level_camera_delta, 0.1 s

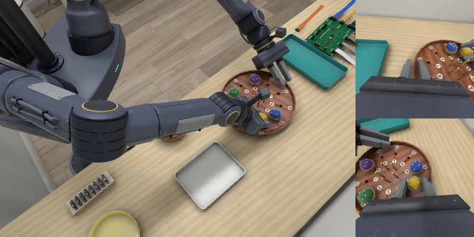R 193 712 393, 61 75 28, 42 0 -91, 40. L 293 713 535, 48 54 -69, -82 0 -57, 20. Camera 760, -8 87 49, 100 10 0

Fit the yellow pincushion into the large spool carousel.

R500500500500500500497 L500500500
